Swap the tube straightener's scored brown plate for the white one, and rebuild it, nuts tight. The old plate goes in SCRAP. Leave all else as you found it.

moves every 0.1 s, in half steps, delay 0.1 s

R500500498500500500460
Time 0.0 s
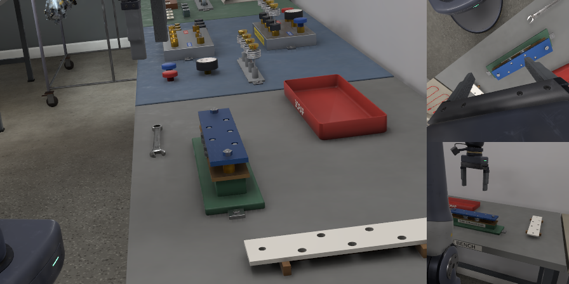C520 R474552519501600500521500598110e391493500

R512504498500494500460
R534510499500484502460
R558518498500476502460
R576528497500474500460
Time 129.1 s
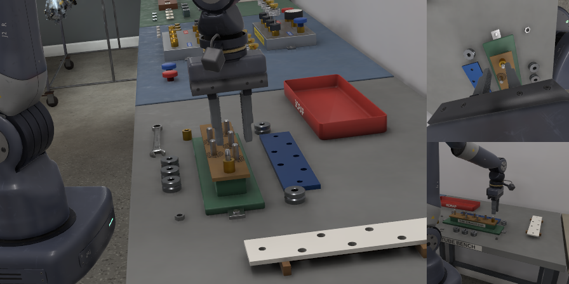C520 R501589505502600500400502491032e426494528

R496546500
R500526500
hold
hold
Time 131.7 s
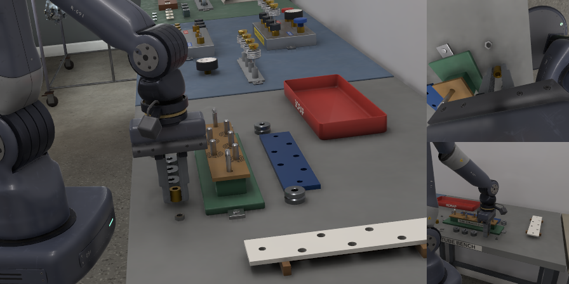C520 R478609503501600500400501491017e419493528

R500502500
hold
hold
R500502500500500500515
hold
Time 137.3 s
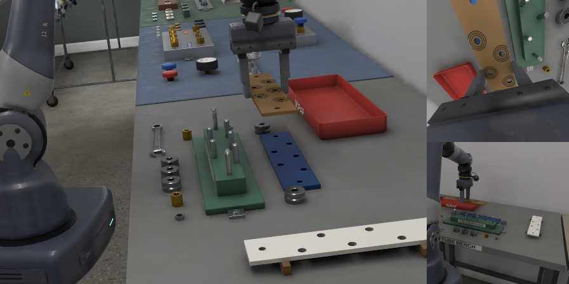C520 R520586563501600500401501490058e440498541

R567508584
R567508584
R567508582
R567508582
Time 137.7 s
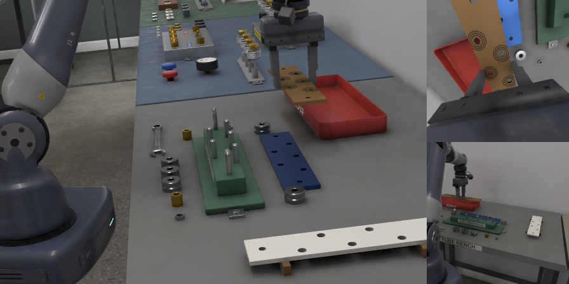C520 R535588581500600500400501490058e455507550

R567508582
R565512580502498498500
R561518574
R542528552
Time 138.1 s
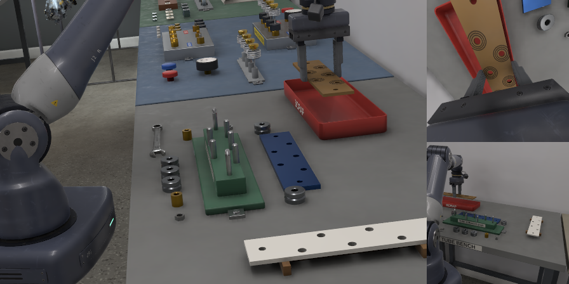C520 R549591599501600501401501489058e470523561

R522536528
R508522510
R502506502
hold
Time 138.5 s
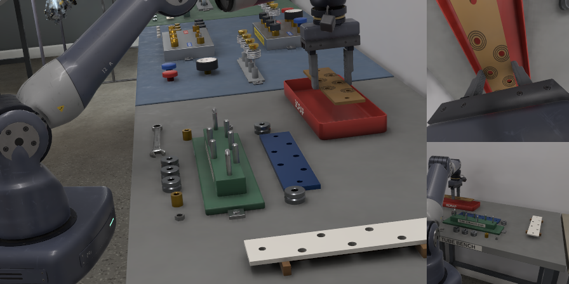C520 R554598605501600501401501489058e477534567

hold
hold
hold
R496494496
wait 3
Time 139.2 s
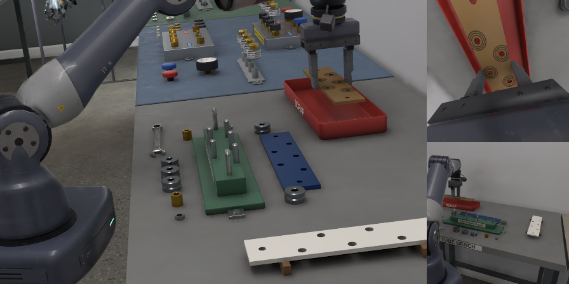C520 R554597604501600501401501489058e477533566

R496518498500502500500
R496536498500504500500
R494542498500504500500
R494536498500504500500
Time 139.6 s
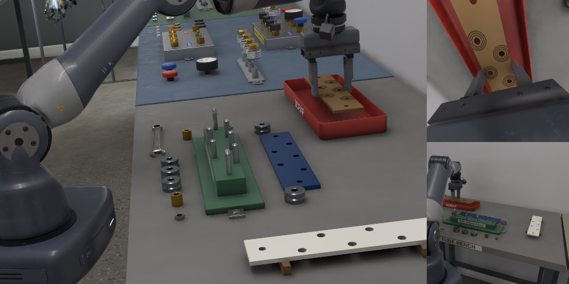C520 R554603604501600501400501491058e477534567

R496528498
R498520498
R498510498
hold
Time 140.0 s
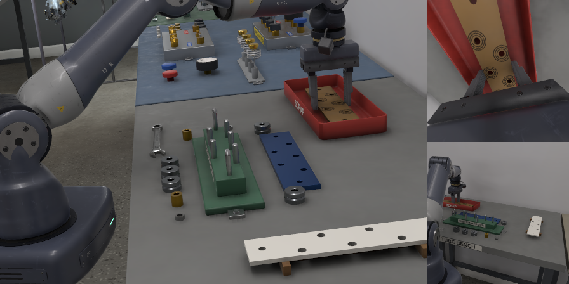C520 R554609604501600501400501493058e478534567

hold
hold
R498498498500500500510
hold
hold
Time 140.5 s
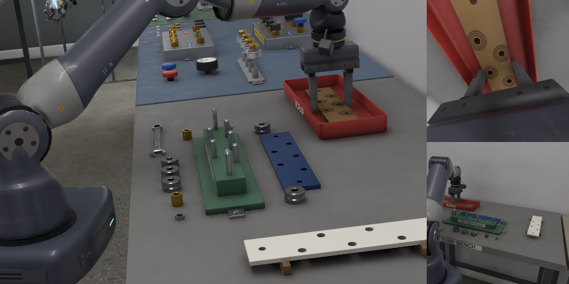C520 R554609604501600501400501493063e478534567

hold
hold
hold
R498468498
R498434498
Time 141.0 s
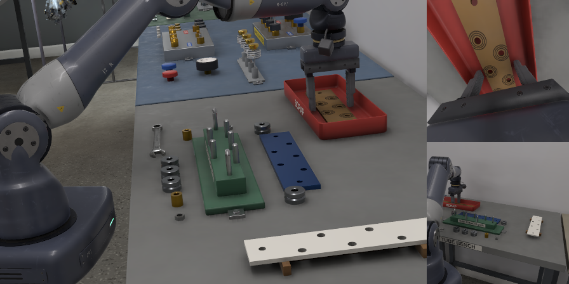C520 R554609604501600501400501493068e478534567

R496408490
R492402474500502500500
R490418442500512500500
R487444412500522500504
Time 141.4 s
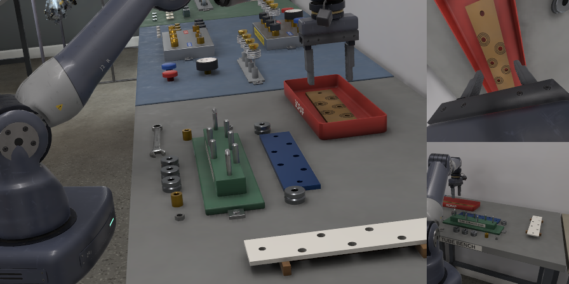C520 R553592602501600501400501493068e476530565

R487474394500530500500
R485490388500532500500
R485498388500532500500
R485498386498532500500
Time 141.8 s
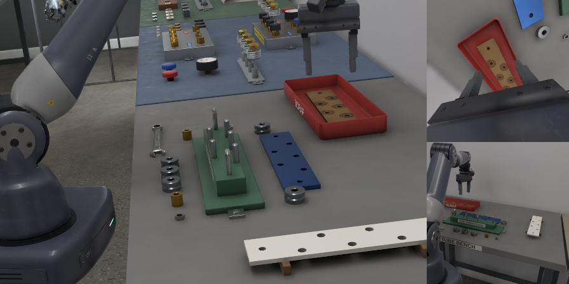C520 R551585581501600501401501513072e469519553

R485500386498532500500
R485500388500532500500
R485498386500532500500
R485498384500532500500
